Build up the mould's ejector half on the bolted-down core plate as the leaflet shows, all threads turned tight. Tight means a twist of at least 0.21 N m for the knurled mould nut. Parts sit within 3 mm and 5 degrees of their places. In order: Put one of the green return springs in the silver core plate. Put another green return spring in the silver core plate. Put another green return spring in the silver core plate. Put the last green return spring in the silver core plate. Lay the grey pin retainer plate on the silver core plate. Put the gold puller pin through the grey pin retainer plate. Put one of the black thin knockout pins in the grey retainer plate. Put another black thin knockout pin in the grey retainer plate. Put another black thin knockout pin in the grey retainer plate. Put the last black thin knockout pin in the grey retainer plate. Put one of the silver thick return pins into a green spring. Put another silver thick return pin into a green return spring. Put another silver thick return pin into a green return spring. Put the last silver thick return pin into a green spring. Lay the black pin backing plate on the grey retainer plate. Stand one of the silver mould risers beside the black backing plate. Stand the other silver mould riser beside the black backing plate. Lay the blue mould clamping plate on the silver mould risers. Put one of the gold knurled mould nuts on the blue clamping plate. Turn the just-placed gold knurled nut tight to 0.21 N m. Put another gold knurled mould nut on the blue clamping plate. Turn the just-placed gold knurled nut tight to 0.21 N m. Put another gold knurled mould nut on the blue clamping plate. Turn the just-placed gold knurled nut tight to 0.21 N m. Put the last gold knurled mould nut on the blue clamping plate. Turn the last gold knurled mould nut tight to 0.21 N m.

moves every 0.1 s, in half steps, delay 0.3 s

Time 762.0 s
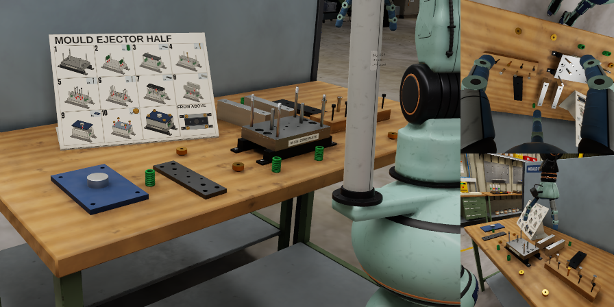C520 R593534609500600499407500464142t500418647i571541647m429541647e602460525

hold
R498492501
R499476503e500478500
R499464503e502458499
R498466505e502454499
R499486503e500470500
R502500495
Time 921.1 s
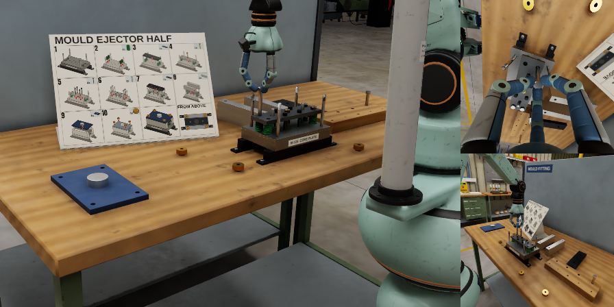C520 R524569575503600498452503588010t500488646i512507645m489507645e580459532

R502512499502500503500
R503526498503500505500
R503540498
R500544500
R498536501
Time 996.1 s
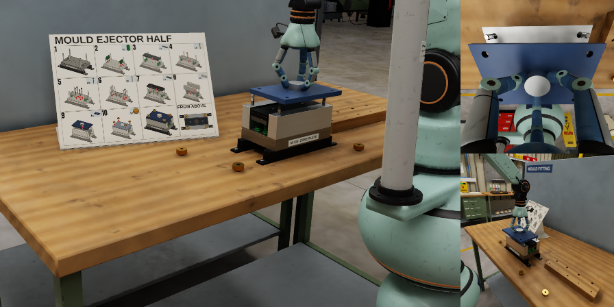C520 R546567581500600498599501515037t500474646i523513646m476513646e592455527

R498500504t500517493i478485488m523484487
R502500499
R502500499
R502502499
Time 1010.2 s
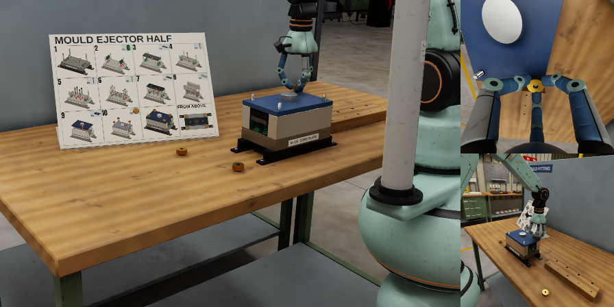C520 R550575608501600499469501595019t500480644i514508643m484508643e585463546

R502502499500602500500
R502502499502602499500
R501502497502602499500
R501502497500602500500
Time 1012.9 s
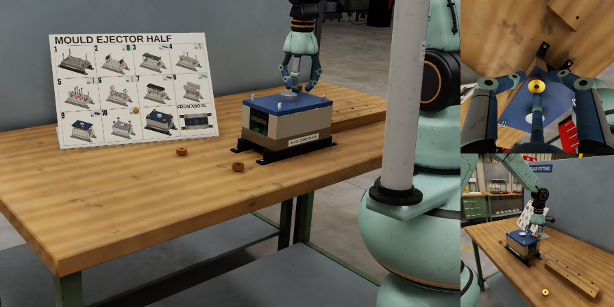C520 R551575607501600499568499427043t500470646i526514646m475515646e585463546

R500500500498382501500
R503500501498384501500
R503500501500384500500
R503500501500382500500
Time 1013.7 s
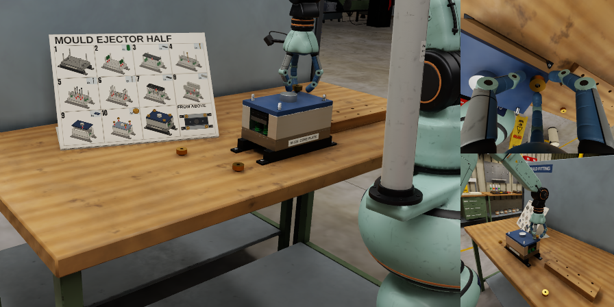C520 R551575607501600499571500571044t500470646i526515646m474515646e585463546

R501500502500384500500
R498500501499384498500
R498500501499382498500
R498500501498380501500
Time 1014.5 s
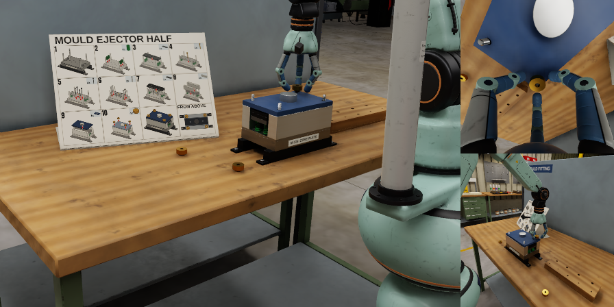C520 R551574607501600499416501554044t500470646i526515646m474515646e585463546

R499502498498384501500
R499502498500382500500
R499500498500382500500
R499498498500384500500
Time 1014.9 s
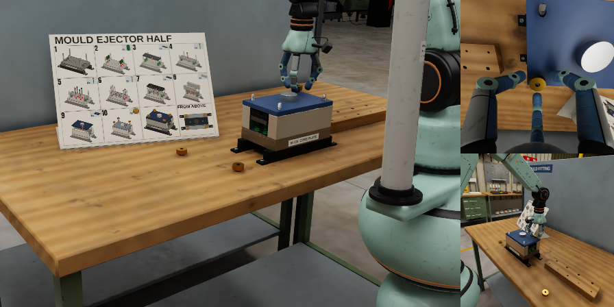C520 R550574608501600499405500468044t500470646i526515646m474515646e585463546

R499500498500380500500
R500500500500384500500
R500500500500410500500
R500500500500458500500
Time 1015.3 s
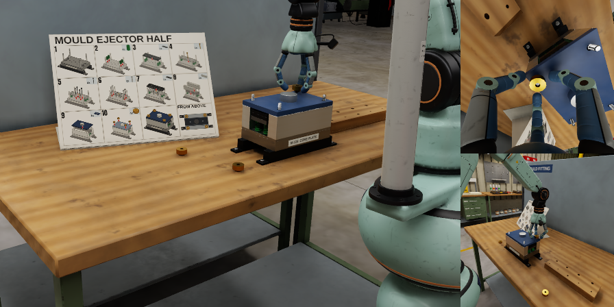C520 R550575607501600499467499406044t500470646i526515646m474515646e585463546

hold
hold
Rt500505500i496498500m505497500
R500500500500500500500t500511500i491495500m510494500
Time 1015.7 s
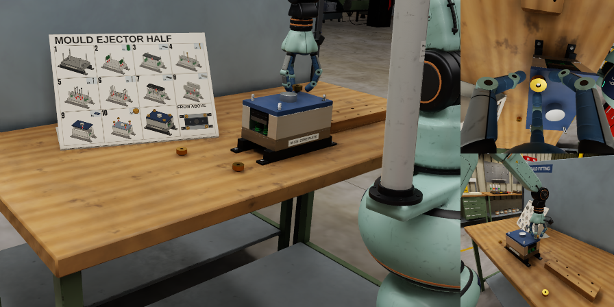C520 R550575607501600499529499404044t500470646i526515646m474515646e585463546

Rt500511500i491495500m510494500
Rt500502499i497498499m504498498
Rt500511495i485491493m515491492
Rt500519490i475486484m524486484
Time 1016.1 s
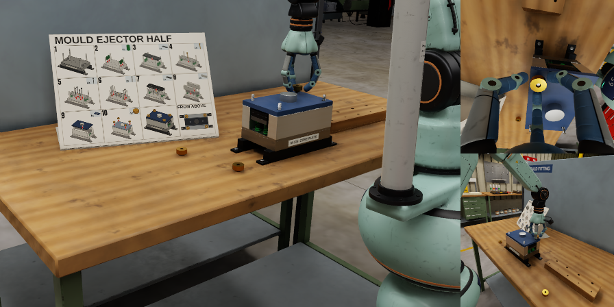C520 R550575607501600499529499404031t500477646i521512646m480512647e585463546

R500500500500508500500t500513494i482490490m517491491
R500498500500550500500t500514494i480489489m518490490
R501498502500594500500t500517492i477487486m521488487
R501500502500612500500t500520489i473486482m525486483
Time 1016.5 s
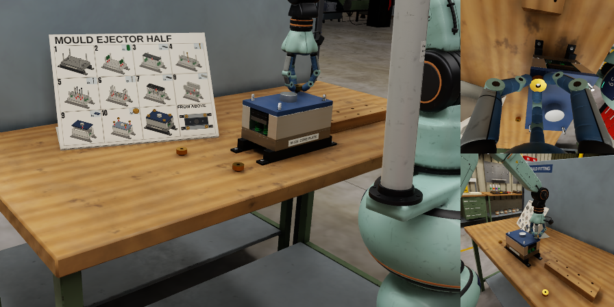C520 R550575607501600499528499404021t500482645i518510645m485508644e585463546

R501500502500616500500t500522487i470484479m528484479
R501498502500618500500t500525485i467482475m530482476
R501498502502620499500t500526484i465482473m531482474
R501498502502620499500
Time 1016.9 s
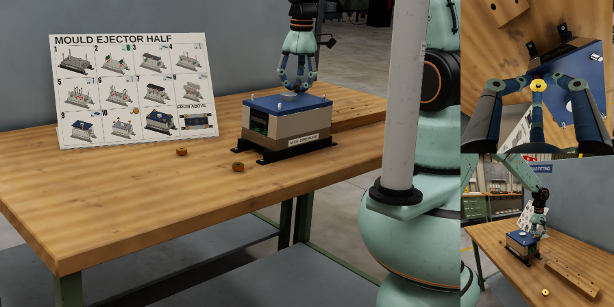C520 R550575608501600499461499408020t500482645i518509645m486508644e585463546

R503498501500620500500
R503498501500618500500i467479473m532486475
R502498499502618499500
R502498499502616499500
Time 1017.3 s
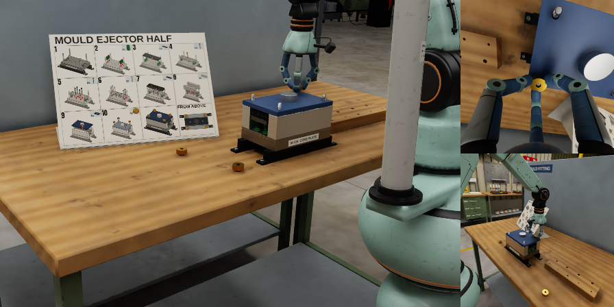C520 R551575608501600499403501474019t500483644i516512645m485505644e585463546

R502498499500618500500t500524485i468477473m533488475
R502498499500618500500
R500498500502616499500i468476473m533489475
R499498498502618499500
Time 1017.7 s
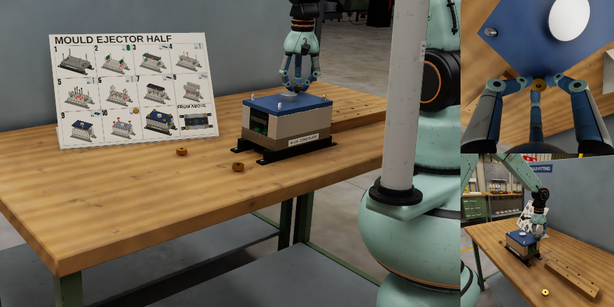C520 R551575607501600499420501560019t500484644i516512645m485505644e585463546

R499498498502616499500
R499498498500618500500i468477473m533489476
R499498498500618500500
R498498501502620499500
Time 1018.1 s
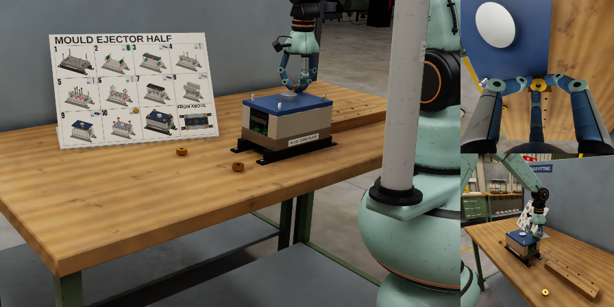C520 R551575607501600499496501600019t500483644i517511645m486505644e585463546

R498498501502618499500
R498498501502616499500m533490476
R498498501500616500500
R498498501500616500500
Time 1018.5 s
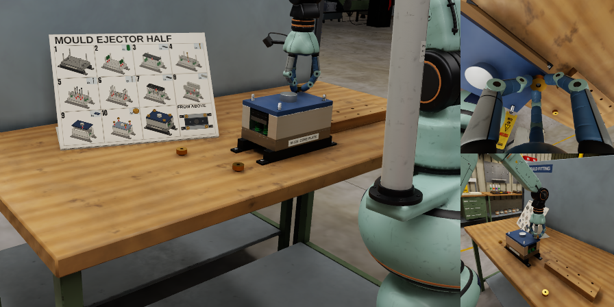C520 R551575607501600499576500565019t500483644i517511645m486506644e585463546

R499498503502618499500
R499498503502618499500
R499498503500610500500
R501498502500566500500i468477473m533490476
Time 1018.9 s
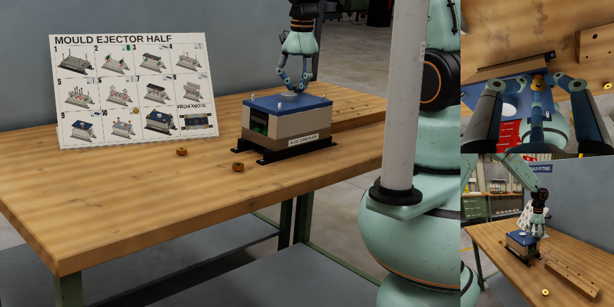C520 R550575606500600499598499482019t500483644i518511645m486507644e585463546

R503498501500524500500
R503498501
hold
Rt500519490i474482482m525489484
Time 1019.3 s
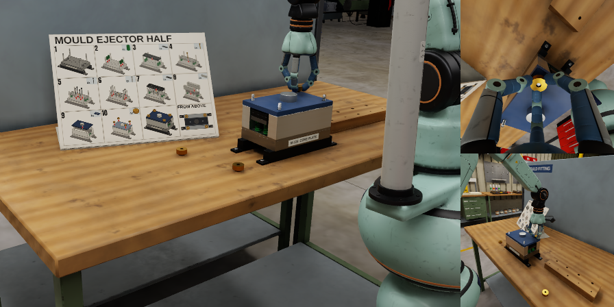C520 R550575607501600499568499427019t500484644i518510645m487507644e585463546

Rt500507497i490493495m510497495
Rt500499500i501500500m499501500
Rt500497500i502501500m498502500
Rt500495500i504502500m497503500
Rt500493501i505503501m493505501
Rt500492501m491506501
Rt500495501i502501500m493504501
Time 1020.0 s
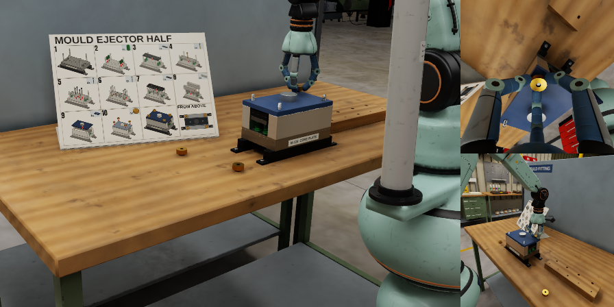C520 R550575607500600499568499426025t500480645i520512646m484508645e585463546

R500500500499492498500m497502501
R500500500499450498500i500500501
R502500499500406500500i500500501
R502500499498388501500
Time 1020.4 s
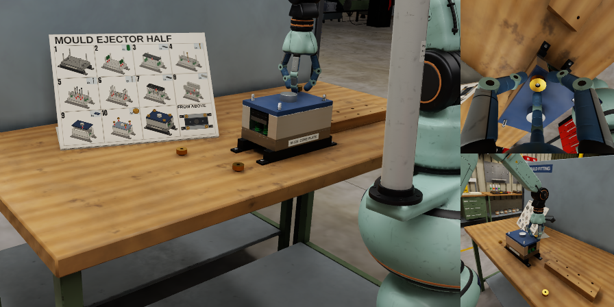C520 R550575607501600499568499427039t500473646i524514646m476514646e585463546

R502500499498382501500
R503500501498382501500
R503500501500382500500
R501500502500384500500
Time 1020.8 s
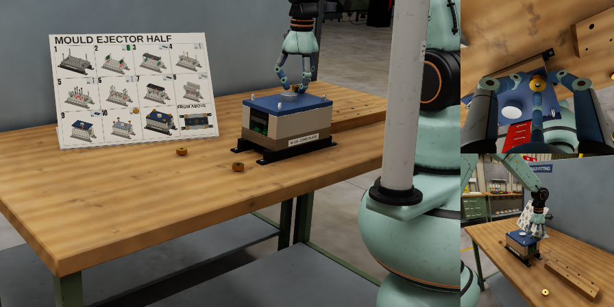C520 R551575607501600499599499488039t500472646i524514647m476514646e585463546

R500500500498384501500
R501500502498384501500
R501500502498380501500
R501500502498382501500
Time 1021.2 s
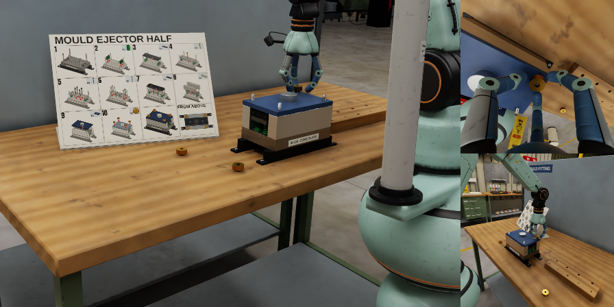C520 R551575607501600499572500570039t500472646i524514647m476514646e585463546

R501500502500382500500
R501500502500380500500
R498500501498380501500
R498500501498382501500
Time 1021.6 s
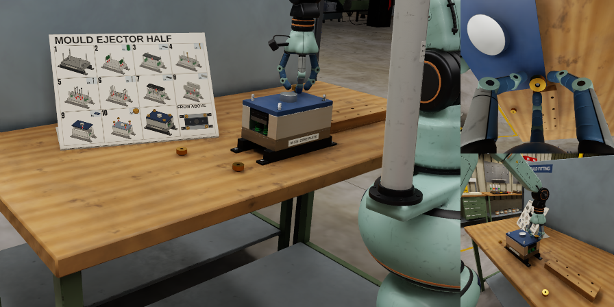C520 R551575607501600499490501600039t500472646i524514647m476514646e585463546

R498500501500384500500
R498500501500380500500
R498500501500382500500
R500500500500384500500
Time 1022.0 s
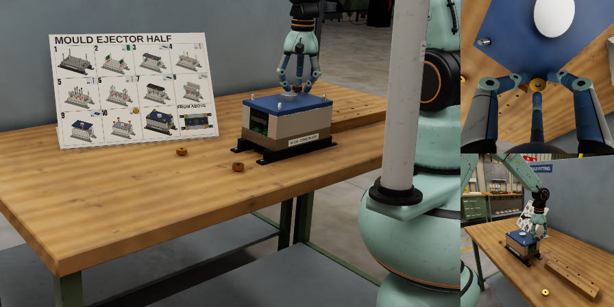C520 R551575608501600499416501554039t500472646i524514647m476514646e585463546

R499500498500384500500
R497500499498382501500
R497500499498384501500
R500500500500382500500
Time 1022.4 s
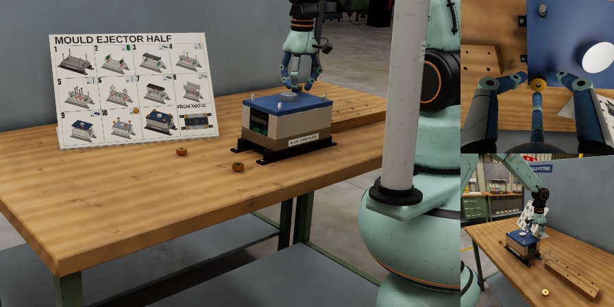C520 R551575608501600499405500467039t500472646i524514647m476514646e585463546

R499500498500382500500
R499500498500380500500
R499500498500388500500
R502500499500430500500
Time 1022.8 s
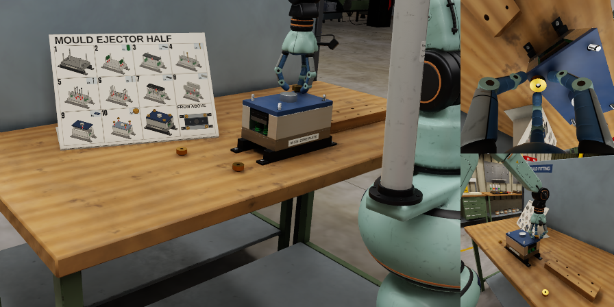C520 R550575607501600499465499406039t500472646i524514647m476514646e585463546

hold
R500500500500496500500
hold
hold
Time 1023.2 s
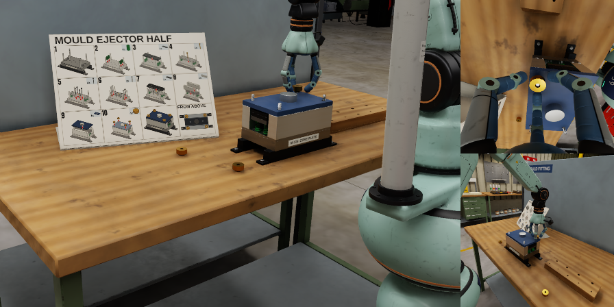C520 R550575607501600499529499404039t500472646i524514647m476514646e585463546

Rt500505500i495497499m505497500
Rt500510500m509495500
hold
Rt500504500i496498500m504498500
Rt500499500i496498500m501500500
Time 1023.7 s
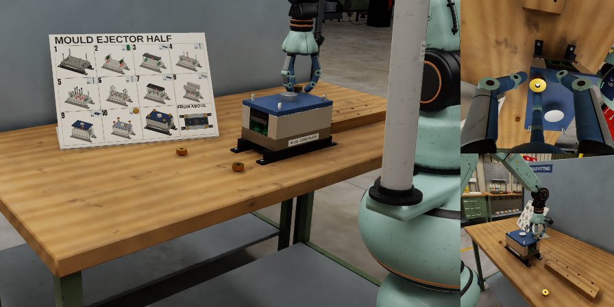C520 R550575607501600499529499404038t500473646i523513647m477514646e585463546

hold
Rt500506498i494497497m507495497
Rt500515493i483490490m519489489
R500500500500508500500t500518492i479488487m523487486
R500500500500550500500t500516492i481489488m521488487
